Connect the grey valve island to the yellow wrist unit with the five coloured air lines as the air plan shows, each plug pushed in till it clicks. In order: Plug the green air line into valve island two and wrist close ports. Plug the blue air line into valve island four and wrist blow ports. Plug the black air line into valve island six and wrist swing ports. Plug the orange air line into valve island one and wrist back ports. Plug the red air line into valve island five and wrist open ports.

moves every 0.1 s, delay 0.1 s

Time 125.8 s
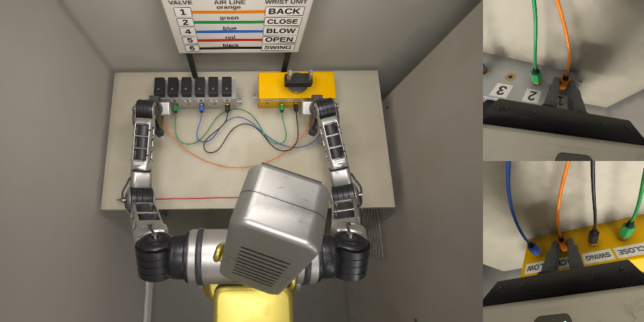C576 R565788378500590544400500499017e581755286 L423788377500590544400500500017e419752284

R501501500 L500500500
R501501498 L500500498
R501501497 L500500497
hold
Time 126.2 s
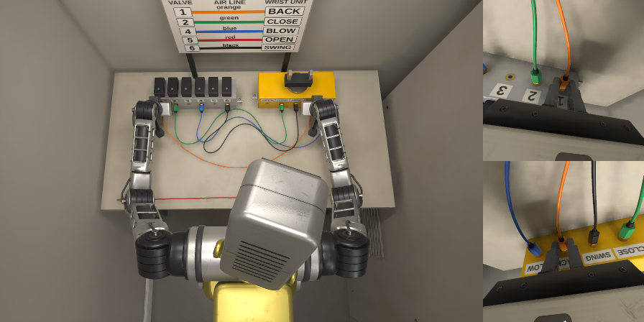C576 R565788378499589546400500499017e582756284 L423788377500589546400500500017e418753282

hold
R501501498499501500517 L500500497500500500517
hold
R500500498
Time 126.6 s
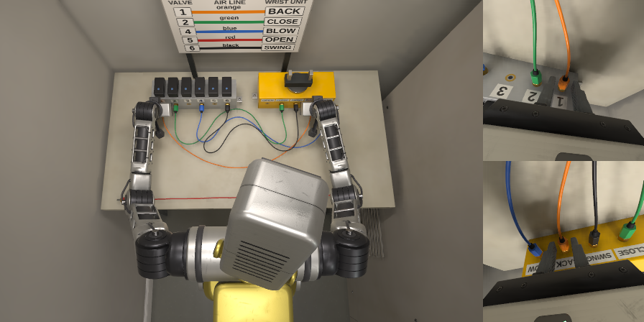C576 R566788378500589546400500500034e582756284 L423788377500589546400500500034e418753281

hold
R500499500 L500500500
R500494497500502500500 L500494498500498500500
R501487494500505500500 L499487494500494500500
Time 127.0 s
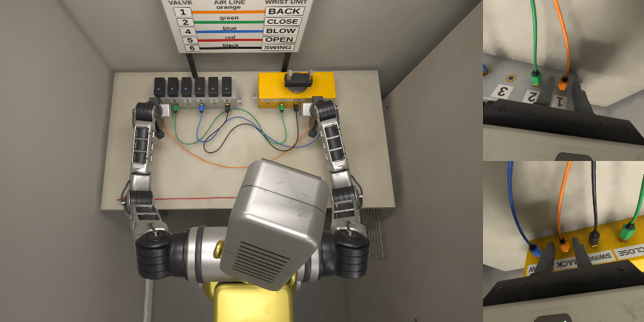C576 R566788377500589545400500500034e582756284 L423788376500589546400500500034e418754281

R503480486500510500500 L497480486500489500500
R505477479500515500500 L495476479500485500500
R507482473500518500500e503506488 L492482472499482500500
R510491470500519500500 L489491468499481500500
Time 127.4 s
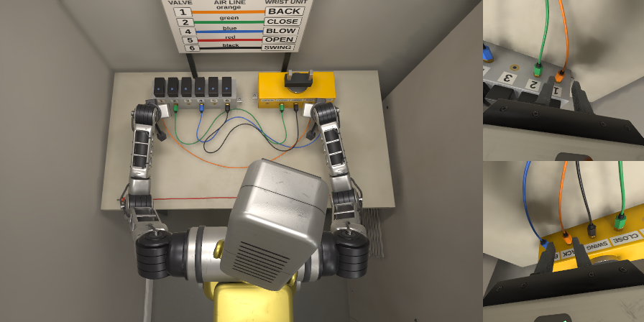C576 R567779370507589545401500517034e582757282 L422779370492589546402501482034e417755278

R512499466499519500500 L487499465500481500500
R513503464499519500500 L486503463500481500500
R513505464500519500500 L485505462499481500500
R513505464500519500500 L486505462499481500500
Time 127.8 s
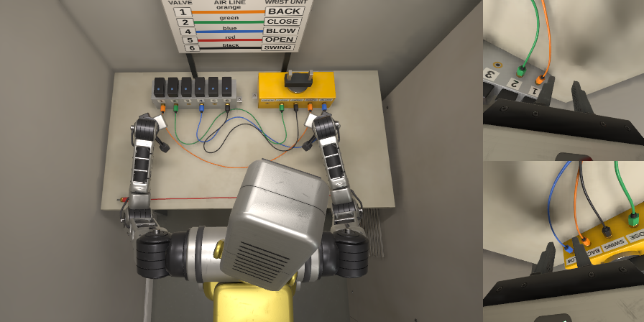C576 R572779356519589541410500544034e583762273 L416778355480589541410501455034e416759268

R513505464499519499500 L486505462500481501500
R512505464499519499500 L486505463500481501500
R512505464500519500500 L486505463499481500500
R513504464500519500500 L487505462499480500500
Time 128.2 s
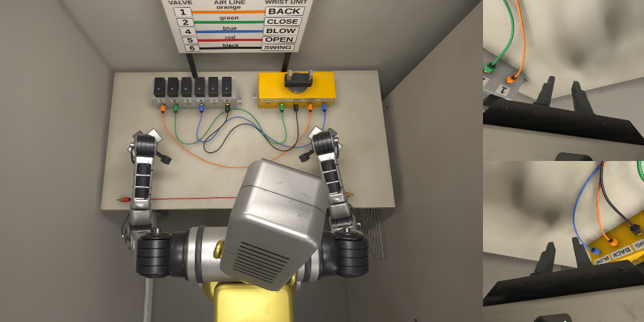C576 R577781340530589534426500567034e581766263 L410780339469589534426500432034e417763257

R513504464499518500500 L487505461500480500500e504504474
R512505464499518500500 L487505462500481500500
R512505463500519500500 L487505462499481500500
R512505463500519500500 L487505462499481500500
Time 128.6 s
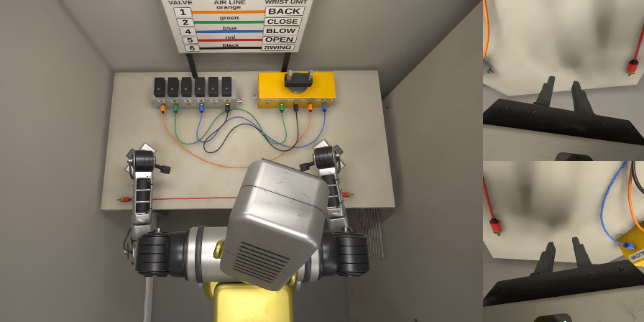C576 R583783323539589523450499586034e579769249 L403783320461589522452501412034e420765243

R512505463499519500500e488503474 L487505462500481500500
R512505463499519500500e479504474 L488505461500481500500
R511507463499519499500e475503473 L488507462499481501500
R510509464500518499500e471501473 L488509463499482501500
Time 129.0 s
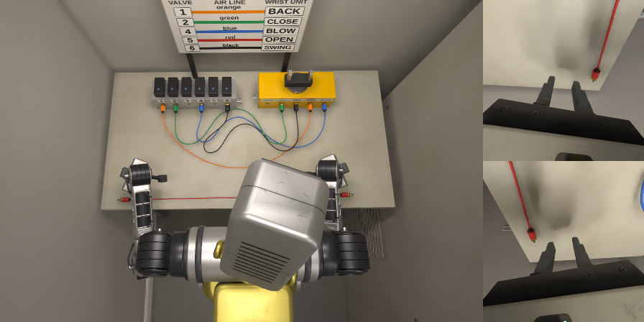C576 R588785309543589513472500596034e574770240 L399785306456589512475501403034e424766235

R509509469500516500500e469499476 L490510468500484500500
R508509475500513500500e471498481 L492509473500487500500
R505508483500509499500e478498487 L495508481500490500500
R503506489499506499500e485499493 L497506488500494500500
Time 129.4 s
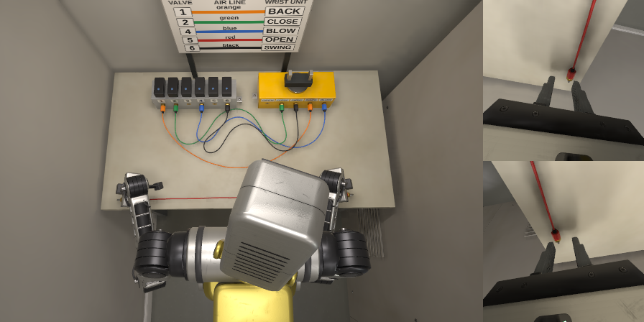C576 R591789296545589503494500600034e561770230 L395789293455589502496501400034e429766226

R502504493e491499496 L498504493499496500500
R501503496500502500500e496499496 L498502496
R501501498 L499501499500499500500
hold
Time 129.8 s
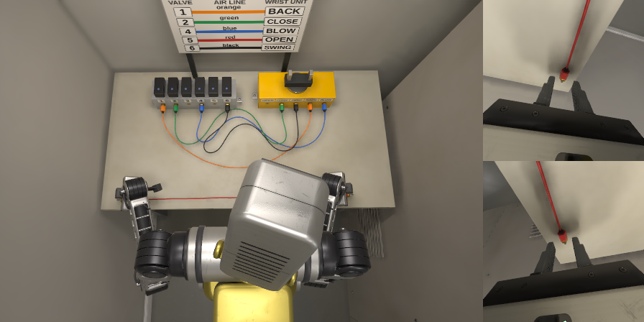C576 R592790293546589501499500600034e557769227 L394790290455589499502500400034e430766224

hold
R502505500 L498504500
R504509499 L496509499
R507513499 L494514498
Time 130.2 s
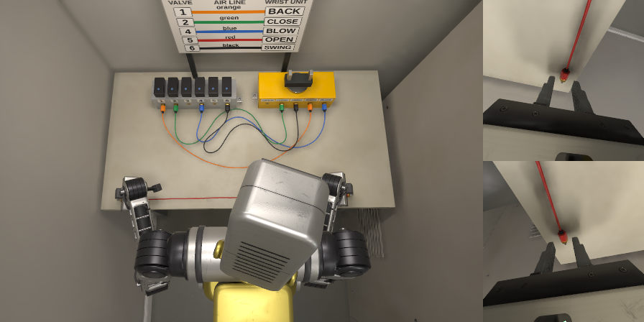C576 R593792293546589500499500600034e557769227 L393791290455589499502500400034e430766223

R508516499500501500500 L493516498
R507515500 L493515499
R505511500 L494511500
R503505500 L497506500
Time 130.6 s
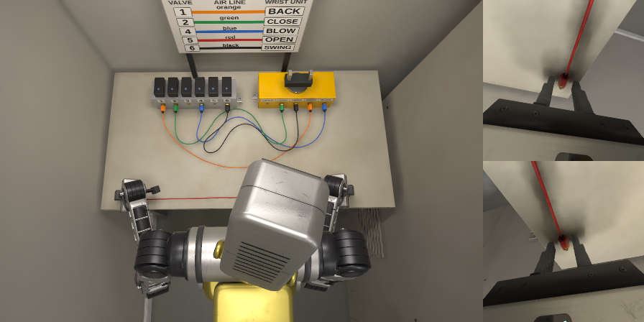C576 R596798293546589500500500600034e557768225 L390798289455589499502500400034e431765221

hold
hold
R500500500500500500466 L500500500500500500466
hold
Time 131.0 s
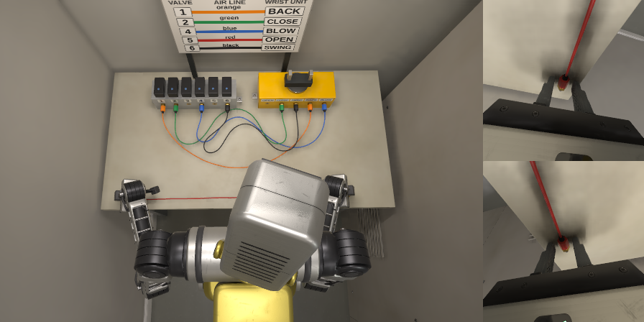C576 R596798293546589500500500600034e557768225 L390798289455589499502500400034e431765221

hold
hold
R500499500 L500499500
R498495502500498500500 L503495503500502500500
R495490506500494500500 L506489506500505500500
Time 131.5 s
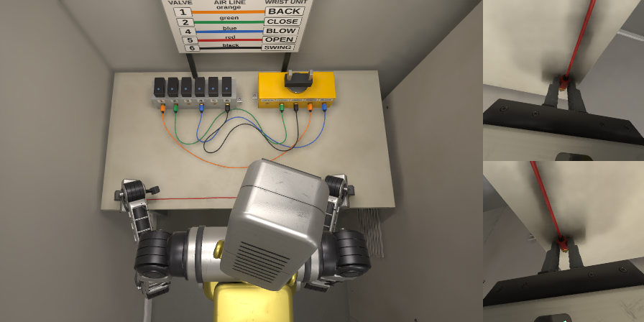C576 R596798293546589500500500600017e557768225 L390798289455589499502500400017e431765221

R489481511500490500500 L512481511500510500500e490498503
R484475516500486500500 L517474517500514500500
R479476521500484500500e496504517 L523475523500517500500
R475481525500483500500e491504520 L528481527500517500500
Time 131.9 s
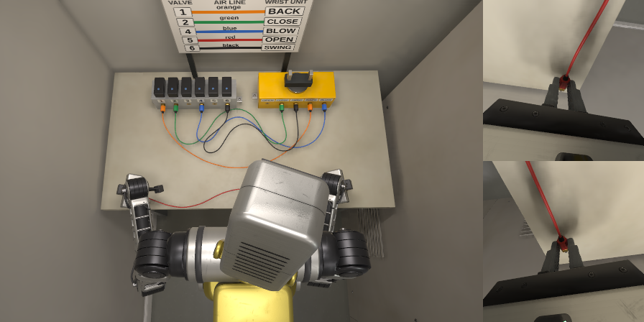C576 R591790298545589508483500599017e559769227 L396789295455589507485500401017e428765223

R471488529500482500500e494503521 L533489530500518500500
R469494531500482500500 L536494533500518500500
R468497532500482501500 L537497534500518500500
R467498533500482501500e504501523 L537498535500518499500
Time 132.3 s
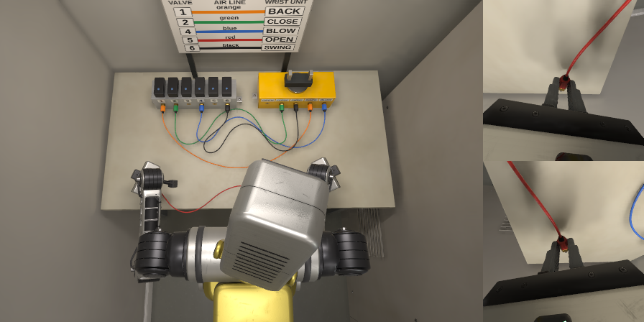C576 R578785311542589519458500591017e557771236 L410785308458589518460500408017e425766232

R466498532500482500500e505501524 L538498534500518499500
R466498532500482500500e501500524 L539498534500518499500
R465498532500482501500e499499525 L539497534500518499500
R466497532500482501500e502498526 L538497534500519499500
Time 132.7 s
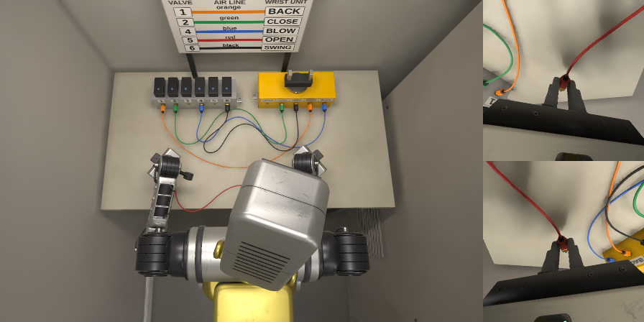C576 R564784325535589529436501576017e558771246 L427784323465589528437500422017e427768244

R466497532501482501500e500498526 L539498534501519500500
R466498532501482501500 L539498534501518500500
R465498531500482500500 L539497533500518500500
R466497531500482500500 L539497533500518499500
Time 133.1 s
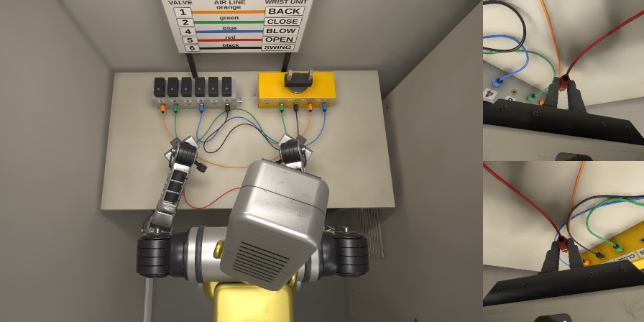C576 R548783340525589538416501554017e556769261 L445783339474589538417499445017e432767260

R466497531500482501500 L539498533500518499500
R466498531500482501500 L539498533500518499500
R465498531501482500500 L539497533501518500500
R466498530501482500500 L537498533501518500500
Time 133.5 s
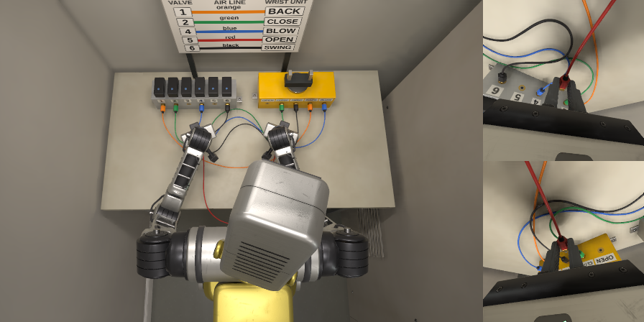C576 R535782352515589542406501533017e553767269 L460782351484589542406500465017e436765270

R471502529500482501500 L533502531500518499500
R476506526500483501500 L527506527500518499500
R485510520500486500500 L517510521500515499500
R493512514501489500500 L507512514501511500500
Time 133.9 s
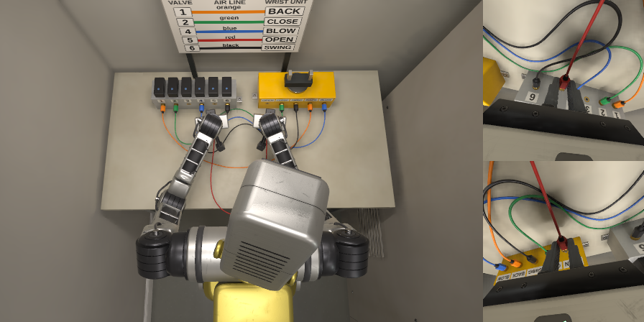C576 R523784364504589545400500508017e551762279 L473783364496589545400500491017e441761280

R499511510501494501500 L501511510501506500500
R501508508500497501500 L499508509500503500500
R501505507 L499505507
R501502505 L499503505
